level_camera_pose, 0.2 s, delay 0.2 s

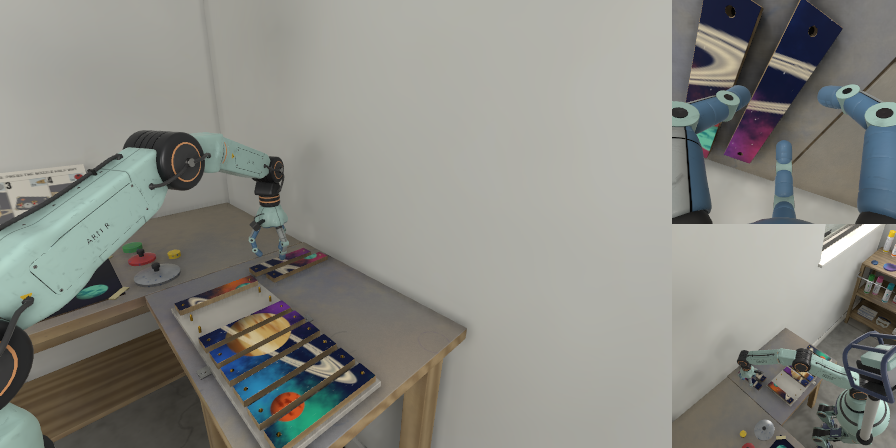R -192 443 906, 1 100 -1, -67 1 75, 69, tips 0 -43 146, 37 22 146, -37 21 147. Base. Camera 485, 0 37 93, 100 1 0
R452611476501600499433501575069t500500500i500500500m500500500 B500500500

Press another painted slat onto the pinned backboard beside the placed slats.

R452617476501600498433502575069
